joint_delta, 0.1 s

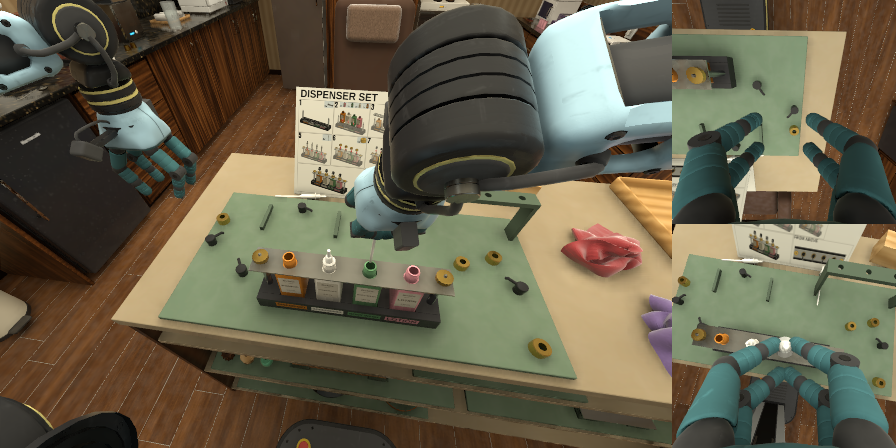R joints 138 27 -98 125 -76 77 -3, 373 -18 290, 48 6 -88, 17 -99 2, 6, tips 19 -10 130, 19 12 131, -19 5 130, -19 -5 130. L joints 141 65 -127 101 -69 97 120, 444 349 257, 0 0 -100, 0 100 0, 44, tips 19 30 131, 19 -30 131, -19 -30 131, -19 30 131. Torso joints 697. Base. Camera 131 12 545, 66 9 -74, 13 -99 0

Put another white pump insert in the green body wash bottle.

R484494479524466479529494t500515492i500475487m500477486r500521487 L500500500500500500500499t500499500i500500500m500500500r500500500 B500500500
